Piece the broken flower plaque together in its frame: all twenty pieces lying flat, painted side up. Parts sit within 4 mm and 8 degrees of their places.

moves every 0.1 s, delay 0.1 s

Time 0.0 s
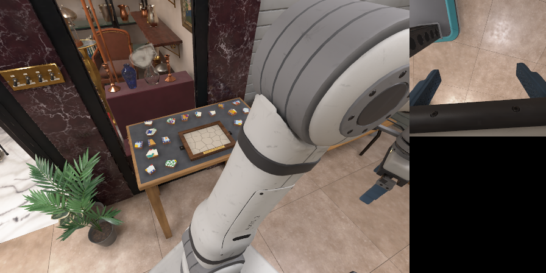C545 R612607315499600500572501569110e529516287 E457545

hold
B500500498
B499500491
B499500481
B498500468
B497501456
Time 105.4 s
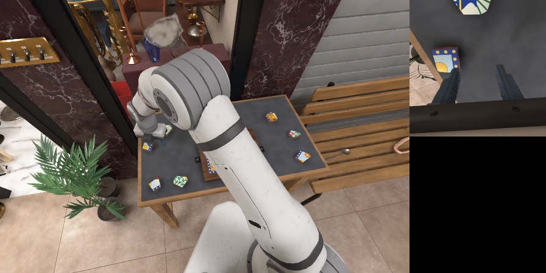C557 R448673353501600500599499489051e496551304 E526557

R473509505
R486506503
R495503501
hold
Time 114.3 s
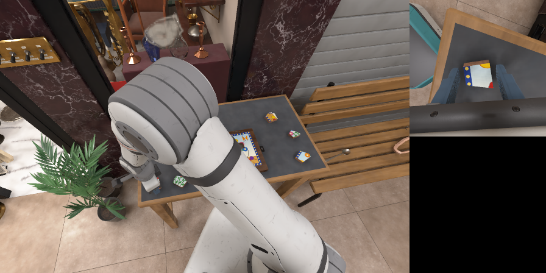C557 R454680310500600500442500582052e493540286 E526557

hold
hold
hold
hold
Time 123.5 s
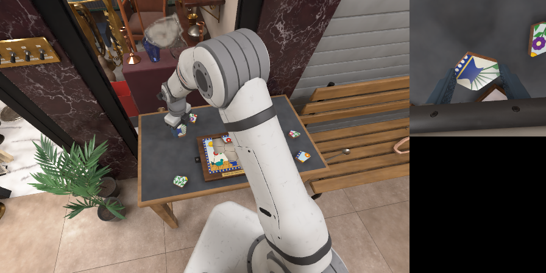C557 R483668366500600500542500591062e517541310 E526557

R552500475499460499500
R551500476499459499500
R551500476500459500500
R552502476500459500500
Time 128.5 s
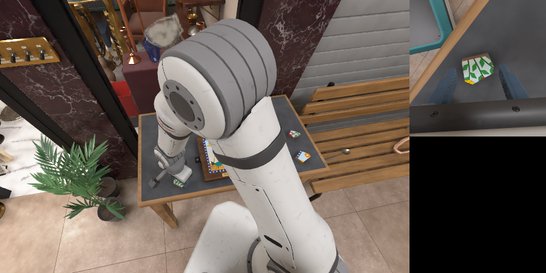C557 R479676315500600500417500555060e507532289 E526557

hold
R501504500
R501509500
R501510501
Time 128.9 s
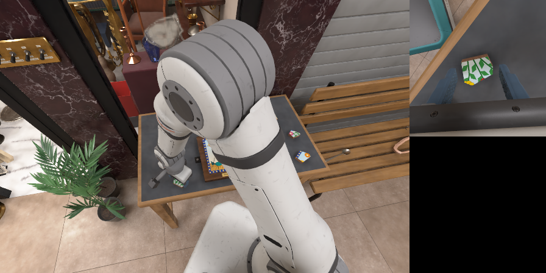C557 R479677315500600499417500555060e506533290 E526557

R500508501
R500506500
R500504500500499500484
hold
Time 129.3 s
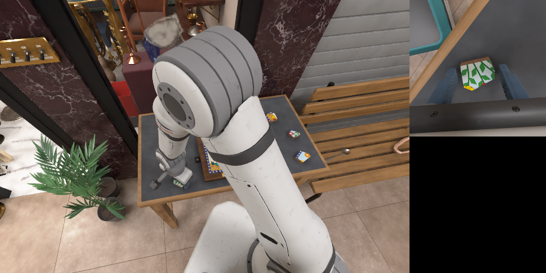C557 R479680315500600499417500555060e504535292 E526557

hold
hold
R500498500
R500488500
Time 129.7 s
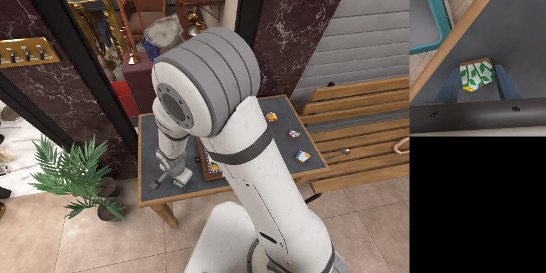C557 R479681315500600499416500554047e504535292 E526557

R501478500500500500495
R504474502
R509477506500499500500
R521484516500496500500
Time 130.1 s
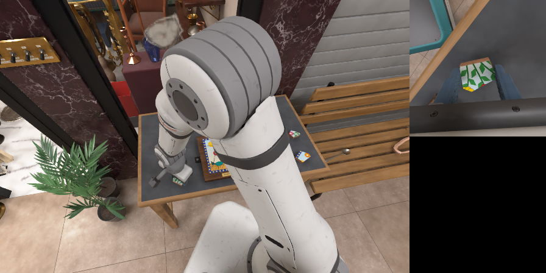C557 R480672316500600500416500554047e511529288 E526557

R533489524500493500500
R544494532500492499500
R549498537501491499500
R552500539501490499500
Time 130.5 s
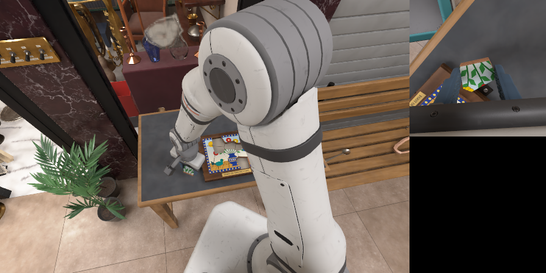C557 R495668326500600499411500546047e522527293 E526557

R553501539501489500500
R553503539501489500500
R552504538501490499500
R547506534500491499500
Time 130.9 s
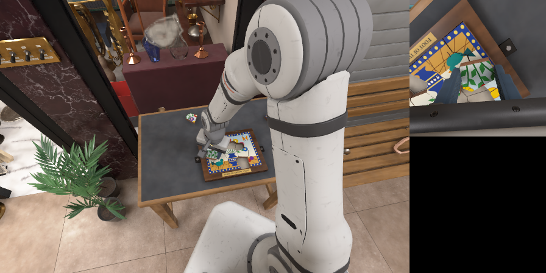C557 R516669343499600500405499532047e534529302 E526557

R539506529500492499500
R526505519
R514503510501498499500
R505502503
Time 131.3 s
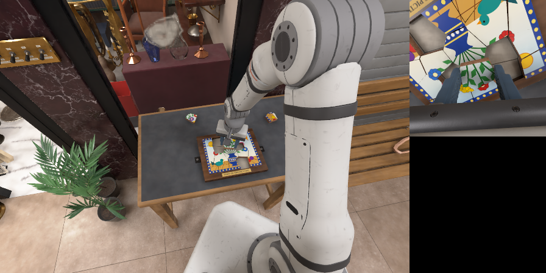C557 R530671353500600499403500523047e540531308 E526557

R501501501500499500500
hold
hold
hold
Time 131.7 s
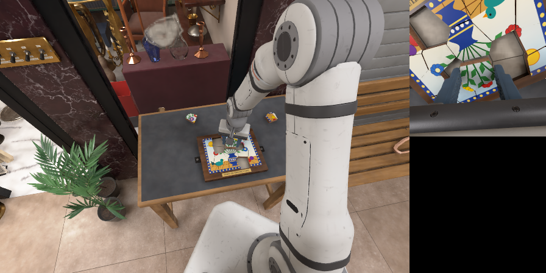C557 R531672354500600500402500522047e540532308 E526557

R499501501
R499503501500499500500
R499505501
R500505500
R500505500
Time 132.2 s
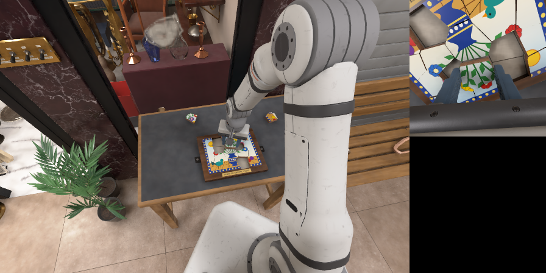C557 R531673354500600500402500521047e540533310 E526557

R500505500
R500506500
R500506500
R500505500
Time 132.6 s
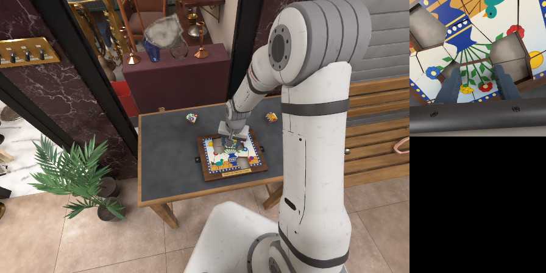C557 R531676354500600499402500521047e540535311 E526557

R500503500
R500502500
hold
hold
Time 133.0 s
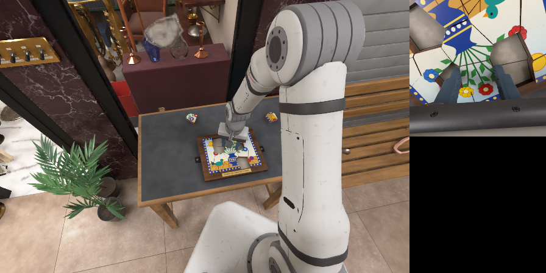C557 R531677354500600500402500521047e539535312 E526557

R500500499500499500510
R500500499500499500506
hold
hold
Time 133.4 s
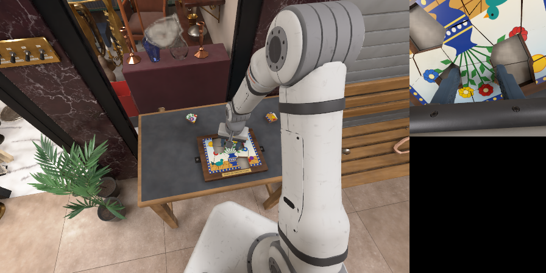C557 R531677354500600500402500520053e539535312 E526557

hold
R500494500
R500486500500501500497
R505483501500502500500
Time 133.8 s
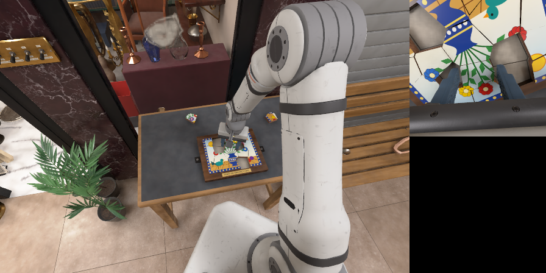C557 R531675354500600500402500521050e540534310 E526557

R511486503500504500500
R525491507500509500500
R540494510500515500500
R552497512500519500500
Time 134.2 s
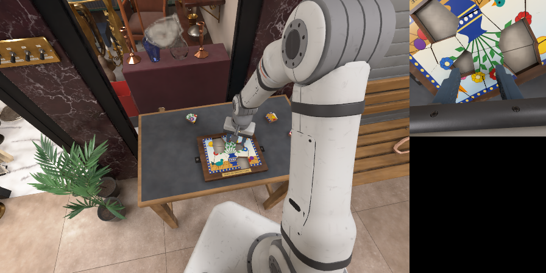C557 R541670356500600500406500533050e546531309 E526557

R558499514500521500500
R560500515500522499500
R560500515500522499500
R560500514500522499500
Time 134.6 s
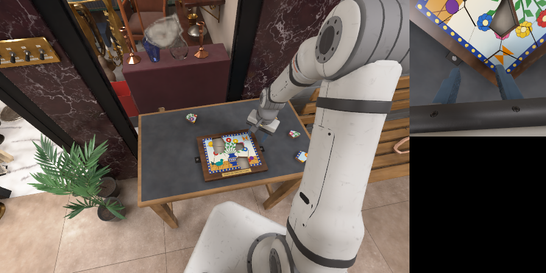C557 R565670363500600500420500561050e560534311 E526557

R560501514500522500500
R560504515500522500500
R560507515500522499500
R555510513500520499500
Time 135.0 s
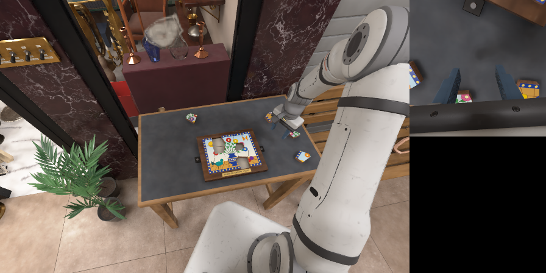C557 R590672369499600499444500583050e574539315 E526557

R547511511500517499500
R532509508501512499500
R517507505501506499500
R506503502
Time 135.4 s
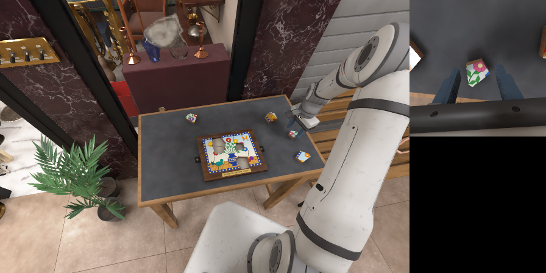C557 R605676373500600500460500592050e582545317 E526557

R501501500500501500500
hold
hold
hold
R500504501
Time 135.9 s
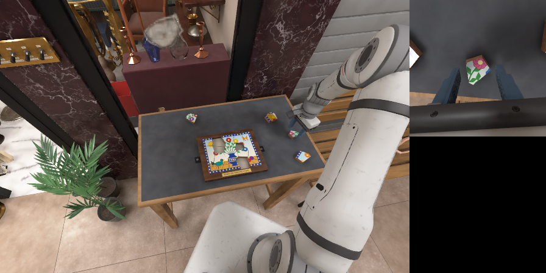C557 R605676373500600500461500592050e582545318 E526557

R500508501
R500509501
R500508500
R500505500
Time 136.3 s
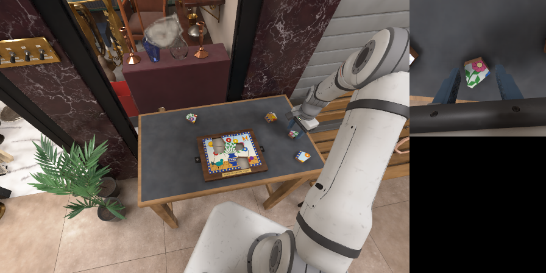C557 R605679373500600500461500592050e583548319 E526557

R500503500500499500483
hold
R500500500
hold
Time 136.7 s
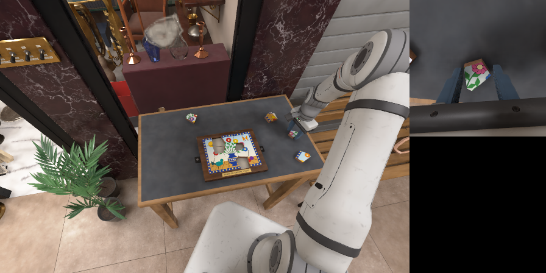C557 R605680373500600500460500592037e583548320 E526557

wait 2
R500498500500500500495
R500488500
R500477500500501500500
R497474499500503500500
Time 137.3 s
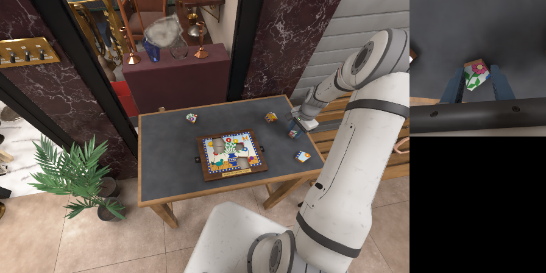C557 R605677373500600500460500592037e582545317 E526557

R493477497500507500500
R484484495500515500500
R475489492500524500500
R468494490500532500500
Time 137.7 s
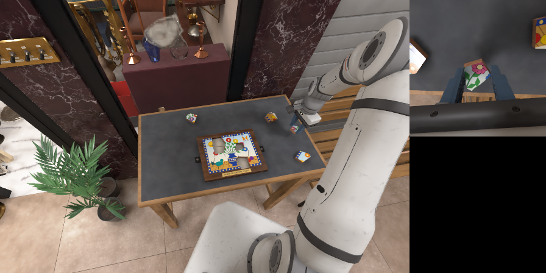C557 R600669372500600500475500597037e577539313 E526557

R463498489500536501500
R461500489500538501500
R461500488500539501500
R462499488500539500500
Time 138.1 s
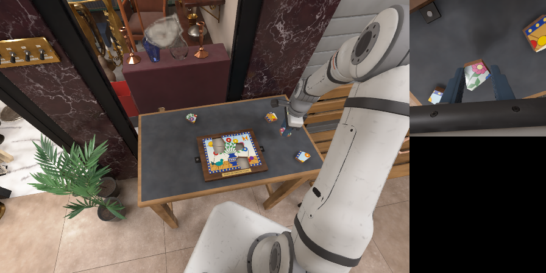C557 R585668367500600500527500596037e569535311 E526557

R462500488500539500500
R461500489500539501500
R461500489500539501500
R461500489500539501500
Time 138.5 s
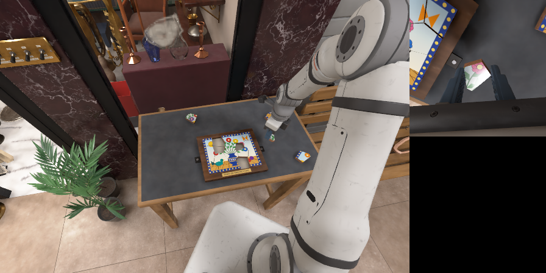C557 R569668362500600500575500566037e561532309 E526557

R461501488500539501500
R461502488500539501500
R462504488500539501500
R466505490500535501500
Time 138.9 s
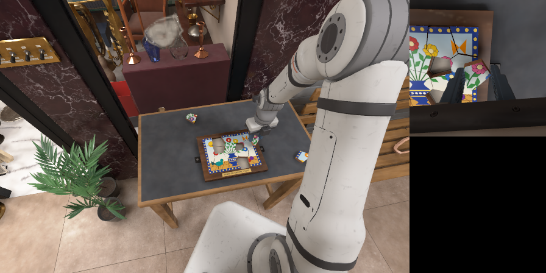C557 R553668357500600500599500516037e552530308 E526557

R472506492500529500500
R482505494500519500500
R490503496500510501500
R496501499500504501500
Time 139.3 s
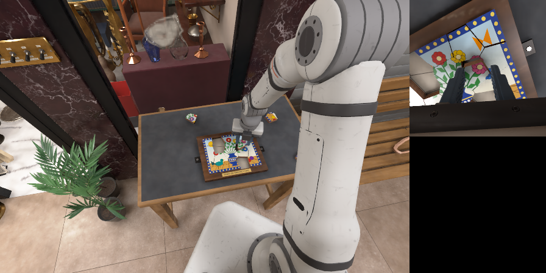C557 R543671354501600500598499480037e547531308 E526557

hold
hold
hold
R501500500
R501502500
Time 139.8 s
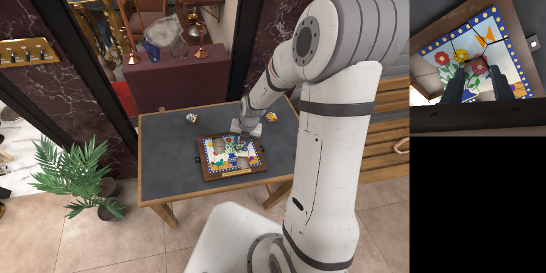C557 R542671354500600500598500478037e547531308 E526557

R500503500500499500500
R500505500
R500505500
R500506500
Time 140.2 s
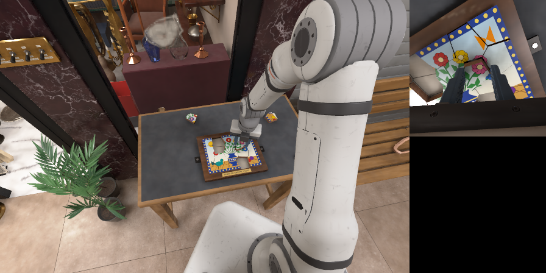C557 R542673354500600500598500479037e547532310 E526557

R500506500
R500506500
R500504500
hold
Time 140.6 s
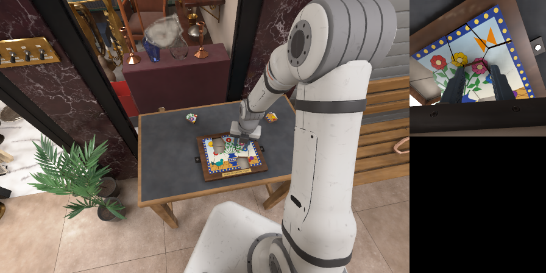C557 R542675354500600500598500479037e547534311 E526557

hold
R500499500500500500510
R500500500500500500506
hold
hold
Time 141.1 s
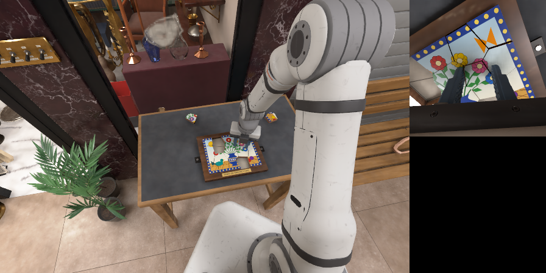C557 R542675354500600500598500479043e547534311 E526557

hold
hold
R500494500
R501489500500500500532
R504488503500497500500
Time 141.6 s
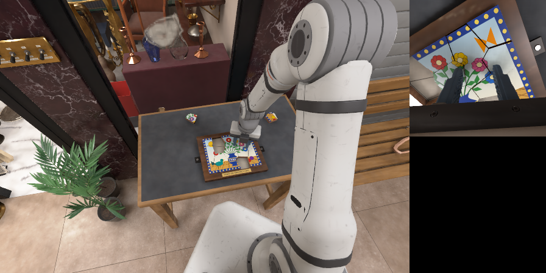C557 R542673354500600500598500479046e547532310 E526557

R509490509500492500500
R520493519500482500500
R530496529500473499500
R537499536500467499500
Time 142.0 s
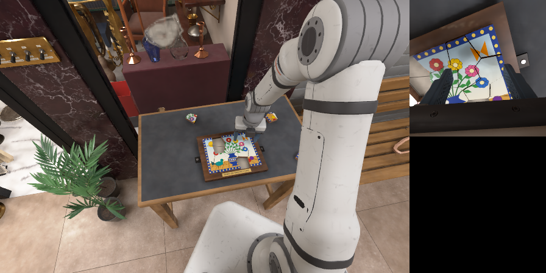C557 R550670362500600500600500503075e551533311 E526557

R540500539500464500500
R542500540500462500500
R543501541500462499500
R543504541500462499500
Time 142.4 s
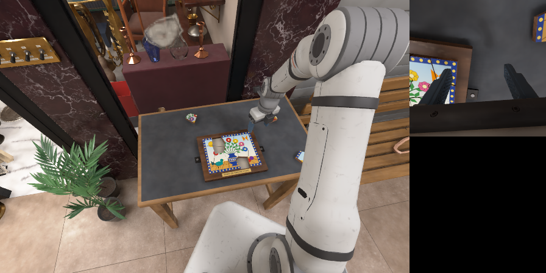C557 R567670379500600499584501554075e561541319 E526557

R542508540500462499500
R537510535501466499500
R531511530501471500500
R520509520501481500500
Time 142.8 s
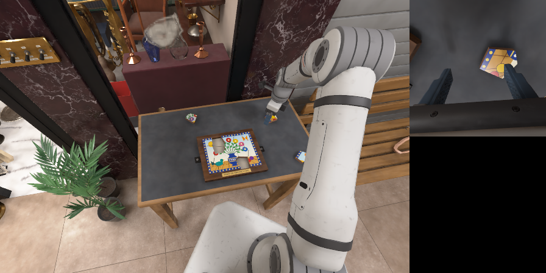C557 R582674394500600499549501587075e569552327 E526557

R511507510500490499500
R503502504
hold
R500500500501500500500
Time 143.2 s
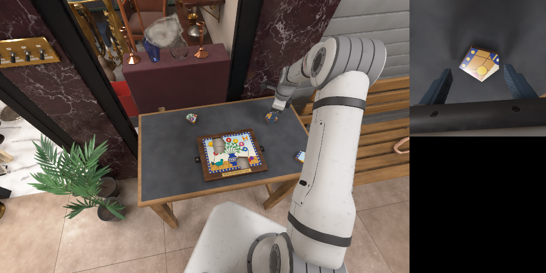C557 R585676397500600499541500591075e571555329 E526557

hold
hold
R500503500
R500507501
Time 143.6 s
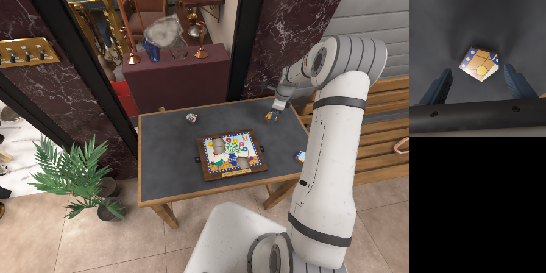C557 R585677397500600500541500591075e571555329 E526557

R500509501
R500507501
R500505500
R500503500500499500483
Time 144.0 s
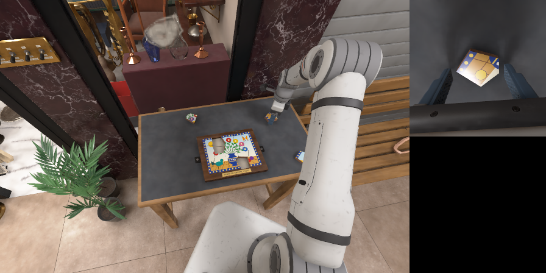C557 R585680397500600500541500591075e571557330 E526557

hold
hold
hold
hold
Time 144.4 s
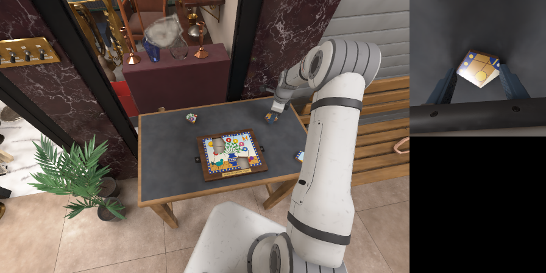C557 R585680397500600500540500592061e571558330 E526557

hold
R500498499500500500495
R500488499
R500477499
R498473497500498500500
R494476492500495500500
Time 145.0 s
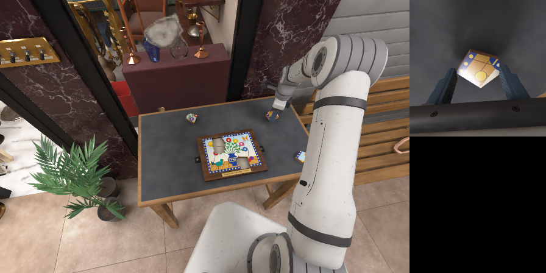C557 R585673396500600500539500592061e570553327 E526557

R486483480499488500500
R478489468499481500500
R471494457500475500500
R467497452500471500500
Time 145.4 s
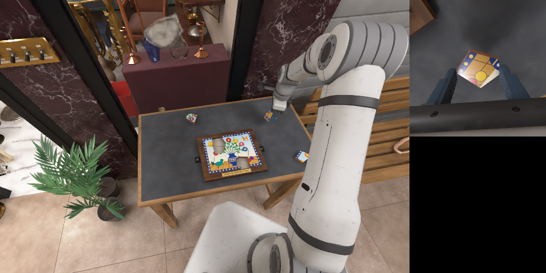C557 R577668384500600500515500599061e566542319 E526557

R466499449499470500500
R466500449499469500500
R466501449499469500500
R465501449500469500500
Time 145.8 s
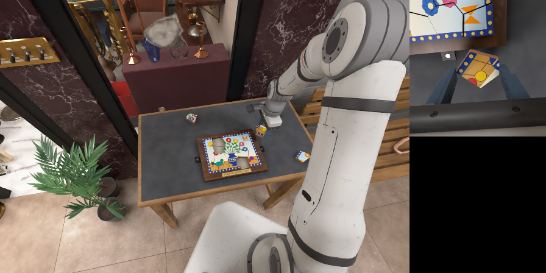C557 R563668363501600500470500595061e558532310 E526557

R465502449500470501500
R466504450499470501500
R470505456499473500500
R475506463499478500500
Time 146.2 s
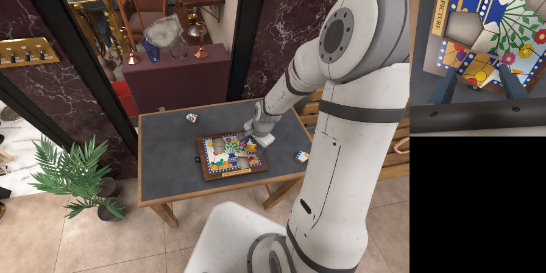C557 R549669342500600500433500574061e551526302 E526557

R484505475500485500500
R492503487500492500500
R497501496
R499500499
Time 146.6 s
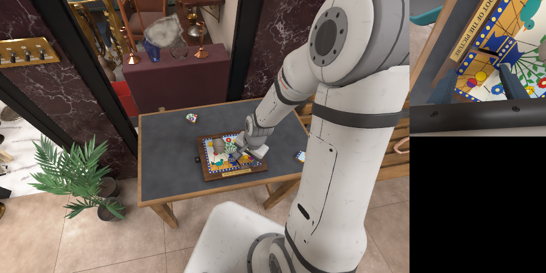C557 R545671335501600500423501563061e548525300 E526557

hold
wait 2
R500502501500499500500
R500504501
R500505501
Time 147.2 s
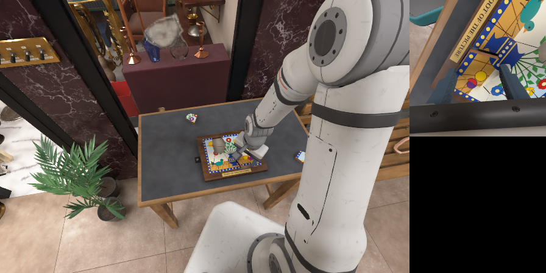C557 R544671335501600500422501563061e548526301 E526557

R500505500
R500505500
R500505500
R500506500
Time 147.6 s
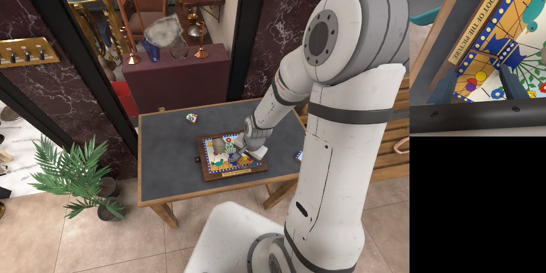C557 R544674335501600500422501563061e547527303 E526557

R500505500
hold
hold
hold
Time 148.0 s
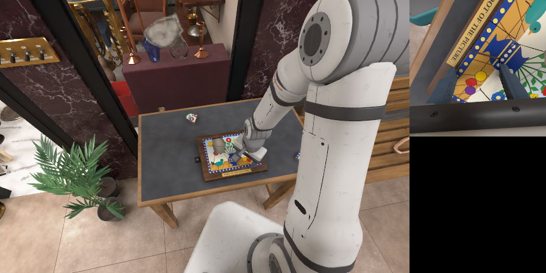C557 R544675335501600500422501563061e547528305 E526557

R500500499500500500510
R500500499500500500506
hold
hold
hold
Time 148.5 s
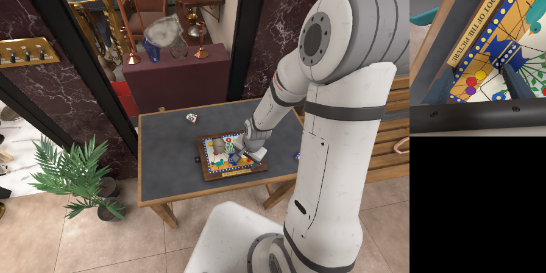C557 R544675335501600500422501563067e547528305 E526557

hold
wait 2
R500494500
R501488500500500500487
R505487501
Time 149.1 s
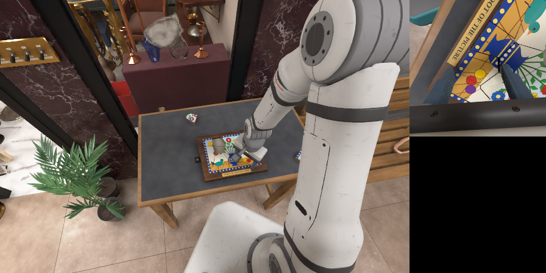C557 R545673335501600500422501563066e548527302 E526557

R513490501500502500500
R528493503500504500500
R542496504500506500500
R553498506500507500500
